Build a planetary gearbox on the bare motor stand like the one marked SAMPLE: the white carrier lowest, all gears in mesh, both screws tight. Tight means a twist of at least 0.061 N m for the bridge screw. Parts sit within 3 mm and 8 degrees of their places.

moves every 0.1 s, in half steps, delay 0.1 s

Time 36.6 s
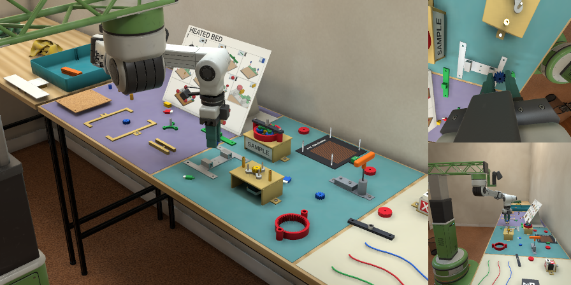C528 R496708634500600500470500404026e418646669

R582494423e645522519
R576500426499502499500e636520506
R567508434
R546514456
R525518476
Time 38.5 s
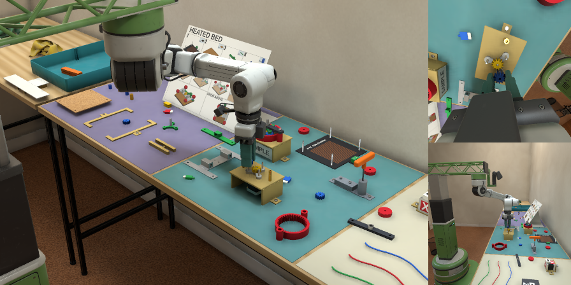C528 R518712614500600500467500406026e459655672

R500510500
R500510500
R500510500
R500510500
R500510500
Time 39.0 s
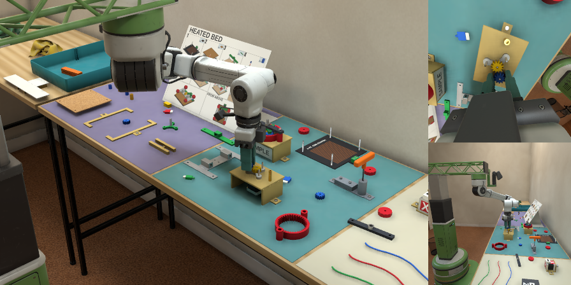C528 R518715614500600500467500406026e459657672

R500508500
hold
hold
R500500500500500500510
R500500500500500500506
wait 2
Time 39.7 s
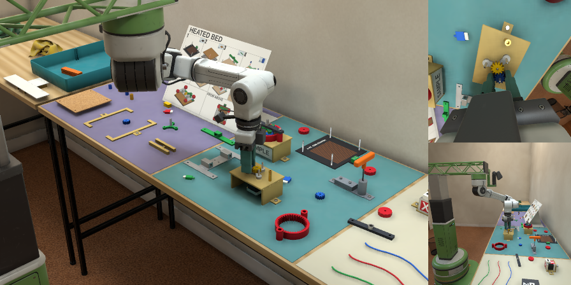C528 R518717614500600500467500406026e458658672

hold
hold
hold
hold
R499480499
R497462500
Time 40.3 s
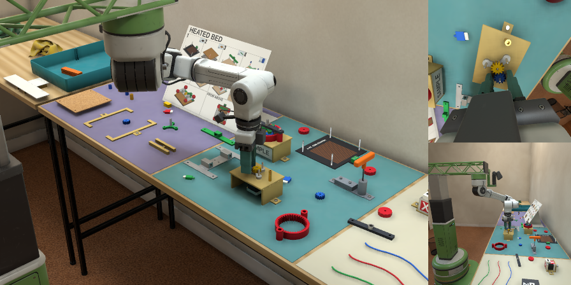C528 R518715614500600500467500406032e459657672

R489460512
R476468529500498500500
R454478553500496500500
R435486573500494500500e378466505
R422492588500494500500
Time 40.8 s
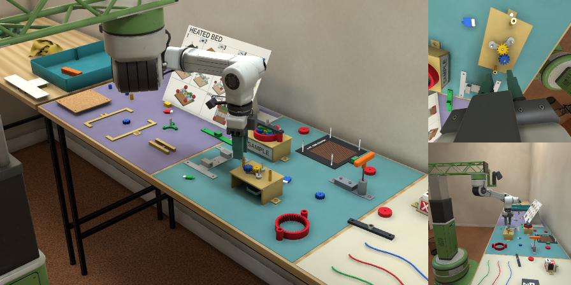C528 R511708622500600500469500405032e449652674

R418496595500492500510
R415498598501492501500
R415500598501492501500
R415502598500494500500
R415504598500494500500e392472444
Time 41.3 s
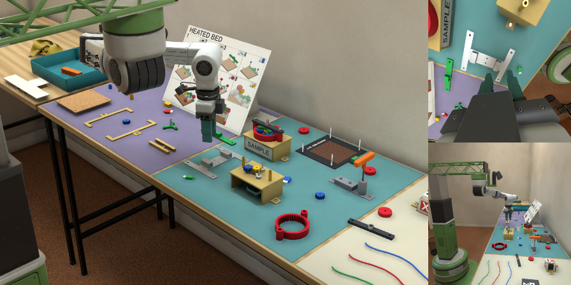C528 R488708647500600500475500403038e411644666

R415504598500492500500e410474444
R415506598501492501500e426480448
R415506598501492501500e440484453
R413508597500492500500e450486457
R415508598500494500500
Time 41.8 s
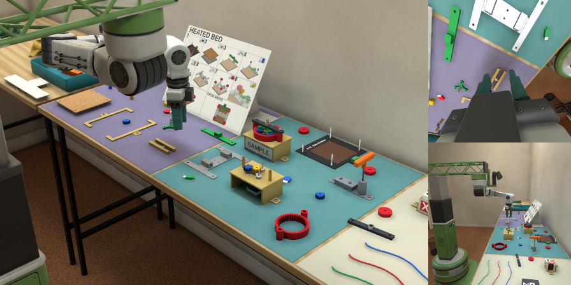C528 R465709673500600500482500402042e388638652

R416510597501494501500
R416512597501492501500
R416512597500492500500e491504489
R416514597500492500500e499500499
R416516597503494500500
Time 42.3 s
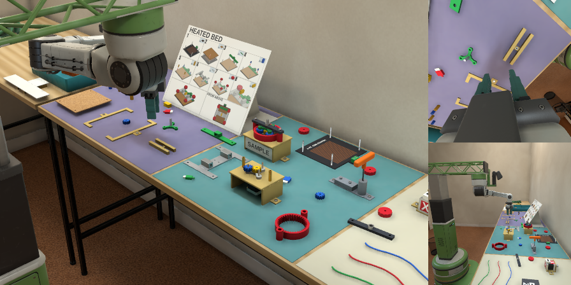C528 R442712698500600499488499401042e382638645

R416518597503494500500
R419520597501492501500
R427524588501492501500e529514527
R441528573e532514530
R460526550501498501500
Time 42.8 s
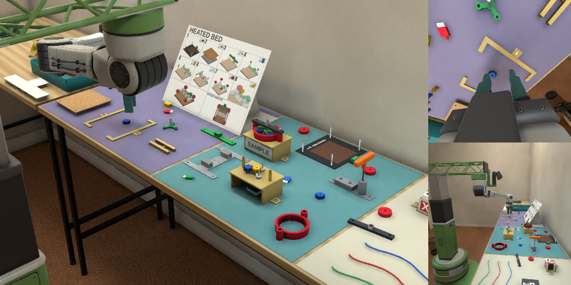C528 R420718722500600499495499400042e386641649

R478524526501498501500
R492514512
R499506504
hold
hold
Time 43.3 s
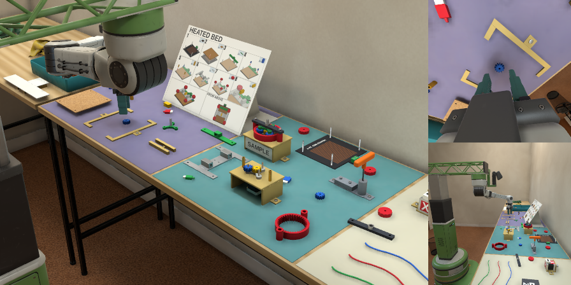C528 R416722728500600500496500400042e390644652

hold
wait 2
R501514499
R501530499
R501540499
R500540500
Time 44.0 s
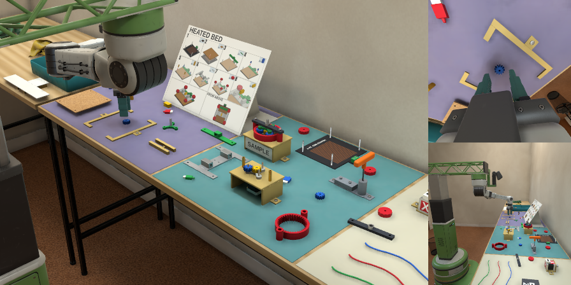C528 R416725728500600500496500400042e390646652

R500536500
R500526500
R500514500
hold
hold
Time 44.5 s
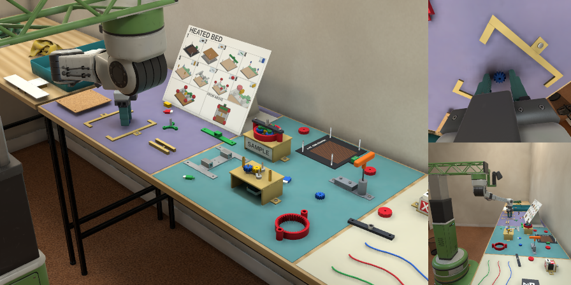C528 R416733728500600500496500400042e392651652

hold
hold
R500498500500500500460
R500500500500500500460
R500500500500500500460
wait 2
R500498500500500500465
hold
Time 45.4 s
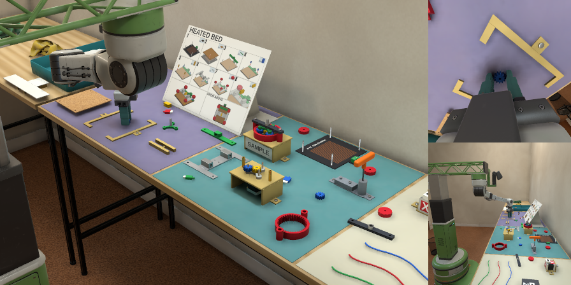C528 R416733728500600500496500400027e392651652

hold
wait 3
R500500497
hold
hold
hold
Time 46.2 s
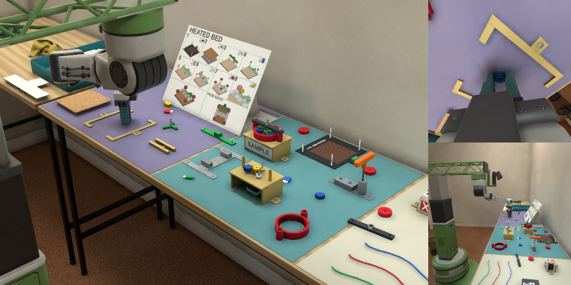C528 R416733727500600500496500400026e392651652

R501480499
R508460494500498500500e487474496
R527448473500494500500e475462488
R550448448500490500500e468464481
R568450429500488500500e468468479
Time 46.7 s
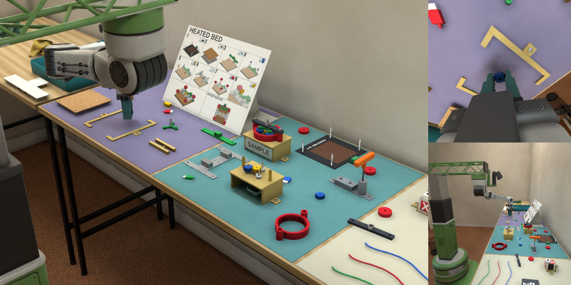C528 R420725724500600501499501400026e389646651

R580458416499484499500e475474483
R588466407499482499500
R590470406499482499500
R591474407499484499500
R591478407497484500500e507494510
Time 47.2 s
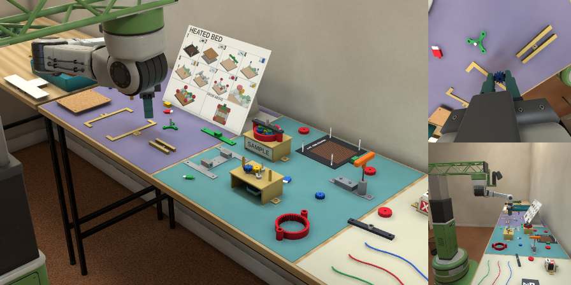C528 R442715702500600501513501401026e383640646

R592480406499482499500e516492518
R592482406499482499500e522496523
R591484407499482499500
R592486406497482500500
R591486407499482501500
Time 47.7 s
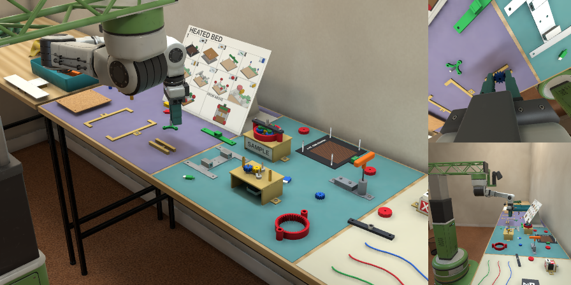C528 R469710675500600500531500405026e390640653

R591486407500482500500e567514548
R591488407500482500500e580516552
R590490406500482500500e591522551
R590492406499482499500e605526548
R591494407499482499500e619526545
